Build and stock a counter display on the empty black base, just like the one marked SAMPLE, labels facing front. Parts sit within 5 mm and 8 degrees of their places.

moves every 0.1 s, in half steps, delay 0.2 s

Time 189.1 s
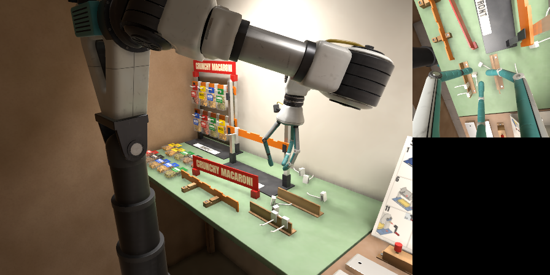C518 R556604480484599502598516487034t500469700i517510699m483510700e566520391

R489574501
R490552499
R493530499
hold
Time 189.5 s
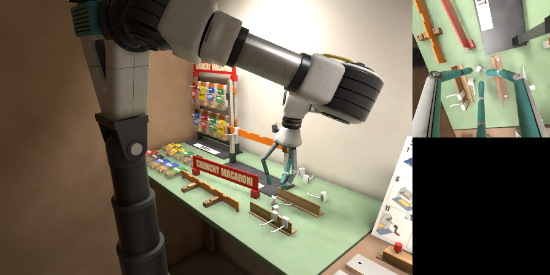C518 R554621480484599502598516487034t500469700i517510699m483510700e563527393

hold
hold
hold
R494512500
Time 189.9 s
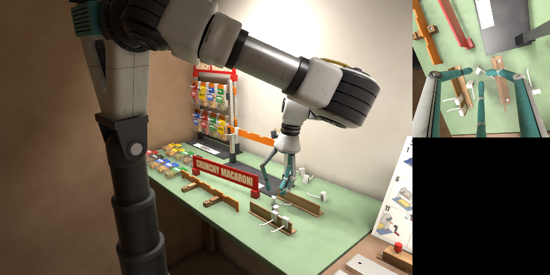C518 R554625480485599502598516487034t500469700i517510699m483510700e563529393

R492526500501502501500
R489538501
R489540501
R489538501
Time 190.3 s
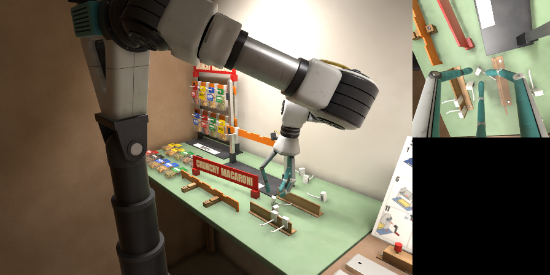C518 R553628480484599502598516487034t500469700i517510699m483510700e562530393

R490530502
R493520502
hold
Ri504503502
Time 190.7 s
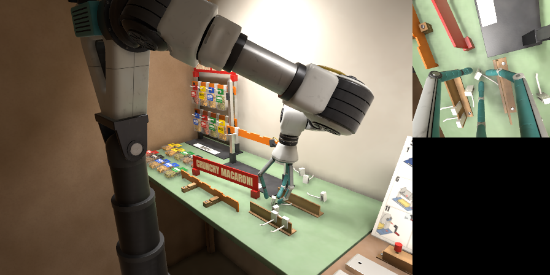C518 R552633481484599503598516486033t500469700i516509699m483510700e561532394

Ri505505502
Ri506507502
Ri506508502
Rt500504501i504506502m503498501
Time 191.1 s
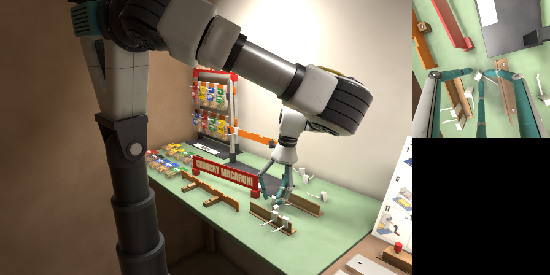C518 R552634481484599503598516486033t500469700i515508699m483510700e561533394

Rt500503501i503503501
Rt500504501m504498501
Rt500505500m505497500
Rt500506500m506497499
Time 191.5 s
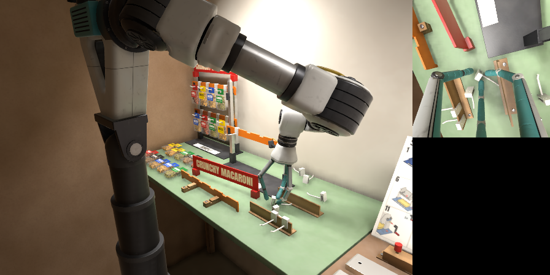C518 R551634481485599504598516487029t500472700i515509699m486508701e561533394

Rt500506500m506496499
Rt500506500i502503501m505497499
Rt500506499
Rt500507499
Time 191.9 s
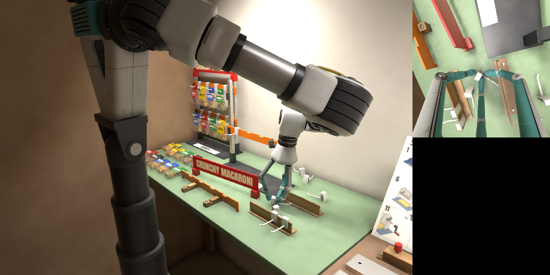C518 R552634481485599504598516487018t500479701i515508699m492504700e561533394

Rt500508498m502498499
Rt500508498m503496498
Rt500509498i502502501m503494498
Rt500509497m504491497
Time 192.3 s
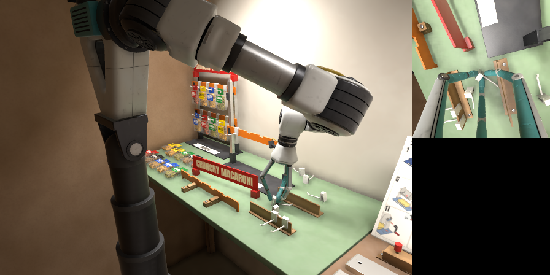C518 R552634481484599503598516487014t500485700i514508699m494506700e561533394

Rm504490497
hold
Rt500496499i503502500m497502499
Rt500497499i505503500
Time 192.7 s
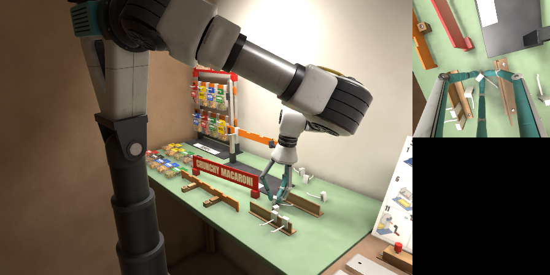C518 R552634481484599503598516487013t500486699i514507699m494506700e561533394

Rt500497499m497502499
Rt500495500i506505501m495503500
Rt500494501i506506502m495503501
Rt500493501
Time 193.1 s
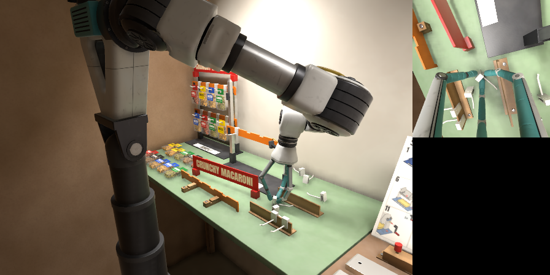C518 R552634480484599503598516486018t500482698i514507698m490508699e561533394

R500500500t500493501
Rt500494500i505506502
Rt500494500
Ri505506502
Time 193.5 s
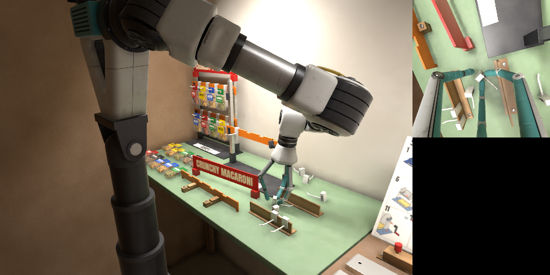C518 R551634480484599503598516487028t500473700i515508698m486511700e561533394

hold
Ri505506502
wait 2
R503488500
R506476500
R508462500i505506501
R508454500i503503500
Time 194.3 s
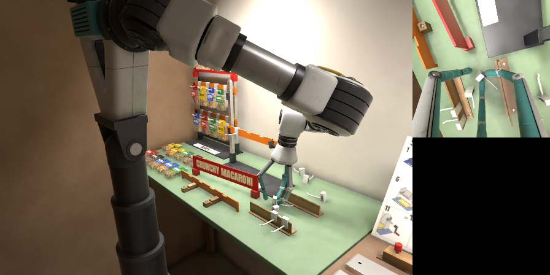C518 R551634480484599503598516487032t500468699i516508699m486511700e561533394

R506458500i499498499m499500500
R501464501i497496499m498500500
R500478500
Rm498500500
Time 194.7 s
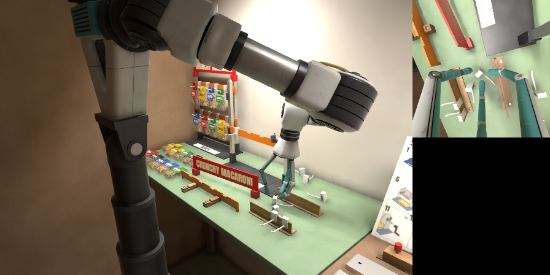C518 R553628480484599503598516486036t500468699i520513700m486511700e562530393

hold
R497496500
hold
Rm499499500
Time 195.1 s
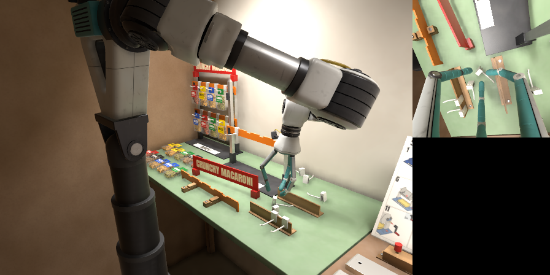C518 R554626480484599503598516486035t500468699i517510699m483511700e562529393

R497498500500502500500
R497500497499510499500
R498502496499520499500
R498504493499526499500
R498506493500526500500
R496520496500520500500
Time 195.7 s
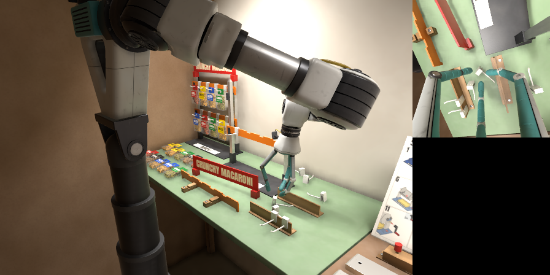C518 R554626480484599503597516482035t500468699i517510699m483510700e562529392

R493534499
R490542502500506500500
R490540502
R492528500
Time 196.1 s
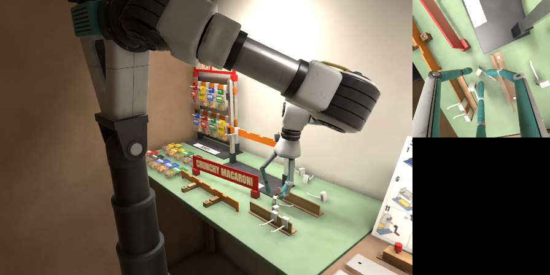C518 R553629479485599505594516471035t500468699i517510699m483510700e561531391

hold
Ri503503502
hold
R499504501i505505502
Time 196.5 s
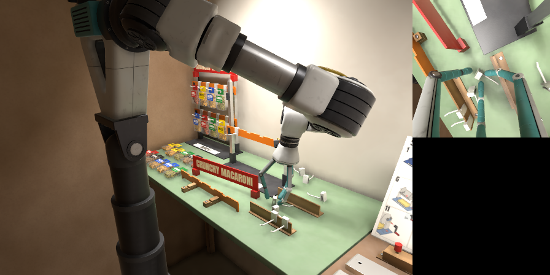C518 R553634479485599505594516470033t500468699i515508698m483510700e560533392

Ri507506502
Rt500504501i505505502m504498501
Rt500503501i503503501m503499501
Rt500504501m504498501
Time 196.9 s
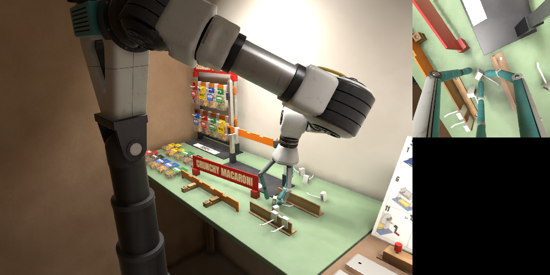C518 R552634480485599506594516470032t500468699i514508699m483510700e560533392

Rt500505500m505497499
Rt500505500m506497499
Rt500506500m506497499
Rt500506500i503502501m505497500
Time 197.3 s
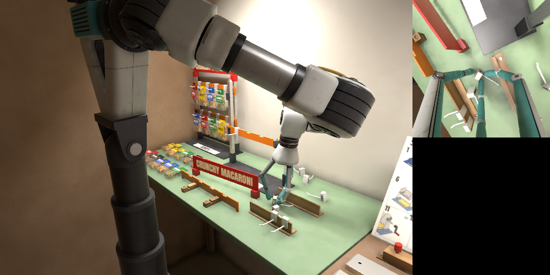C518 R552634480485599506594516470023t500475700i513508699m489506700e560533392

Rt500506500m503498500
Rt500506499
Rt500508498m502499499
Rt500509498i503503501m502497498
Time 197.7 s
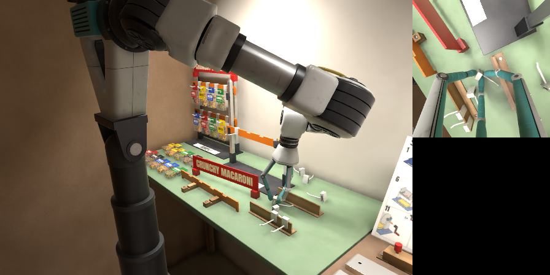C518 R553634480485599506594516470015t500481701i513507699m494504700e560533392

Rt500509498i502502501m502496498
Rt500509498m502493498
Rm503491498
Rt500508497m504490497
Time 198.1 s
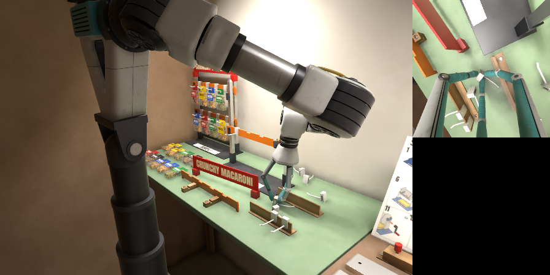C518 R552634480485599506594516470013t500486700i513507699m494506700e560533392

Rt500497499i505505501m495499499
Ri504504500
Rt500497499m496501499
Rt500496499m496504500
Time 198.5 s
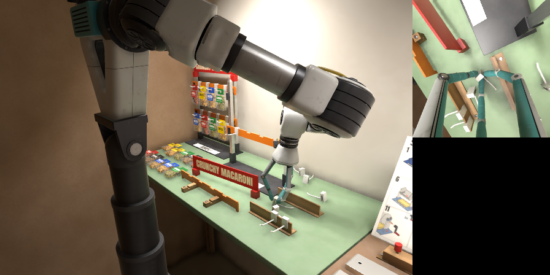C518 R552634480485599506594516470015t500484699i513507698m490505699e560533392

Rt500494500i506505501m496505501
Rt500493501i507506502m498504501
Rt500492501
Rt500493501i507506502
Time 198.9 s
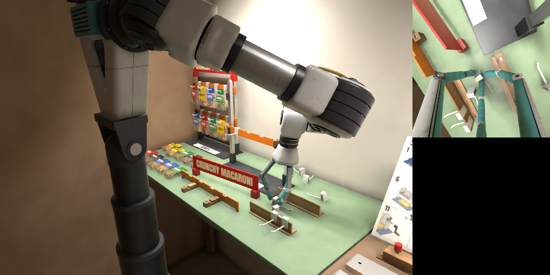C518 R552634480485599505594516470023t500478699i513507697m486510699e560533392

Rt500494500i507506502
Rt500496500
hold
Ri507506502
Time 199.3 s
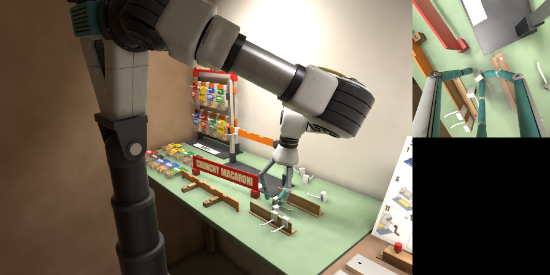C518 R552634480485599505594516470030t500469700i513508698m486511700e560533392

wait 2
R503482500
R507462498
R510448498i507506502
R507448498i503502501
R503462497t500501500i499498500m499500500
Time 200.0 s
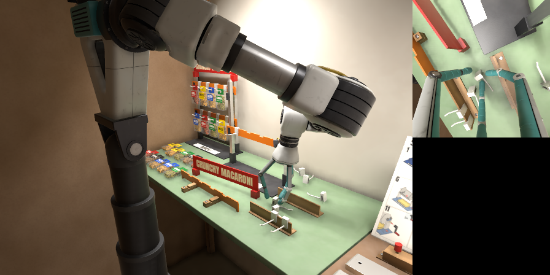C518 R553632479485599505594516470035t500468700i518511699m486511700e561532391

Ri497497500m498499500
R499488501i497497500
hold
Rm499500500
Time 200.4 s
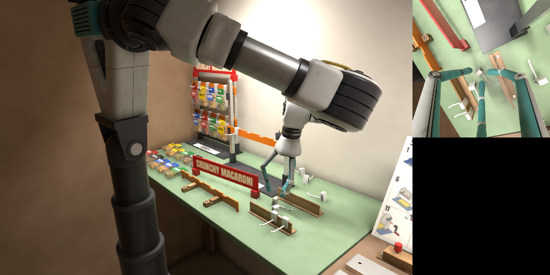C518 R554626479485599505594516470036t500468700i519512700m485510700e562529390

hold
R497498500500502500500
R497498497500510500500
R497500495499520499500
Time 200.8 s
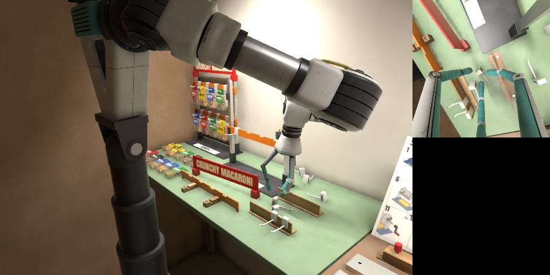C518 R554626479485599505594516470035t500469700i517510700m483510700e562529390

R495502490499534499500
R494502489499544499500
R494502489500546500500
R494502489500542500500
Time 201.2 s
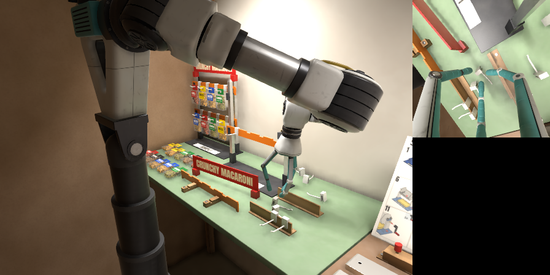C518 R554626478486599506590516459035t500469700i517510700m483510700e562529389

R495504493500532500500
R496508496500524500500
R494522500
R493534502500508500500
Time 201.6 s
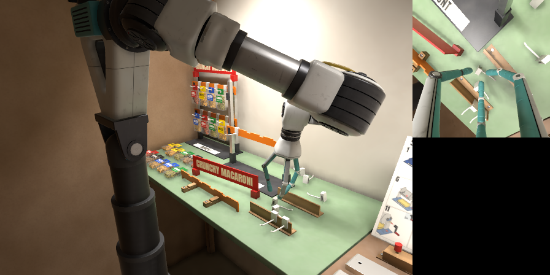C518 R554627477487599509579516440035t500469700i517510700m483510700e561530385

R490540505
R490536505
R492524503
hold
